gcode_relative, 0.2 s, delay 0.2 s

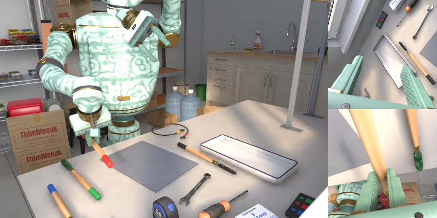R 530 -135 123, -44 -4 -90, 32 -94 -12, 15. L 524 96 403, 52 52 -68, -43 -53 -74, 59. Base. Camera 1294 -78 462, -93 22 -31, 24 97 -2

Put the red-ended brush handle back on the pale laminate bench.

T1 G91 G1 X0.1 Y-0.4 Z-25.9 A-0.4 B-0.7 C0.4 S0.0
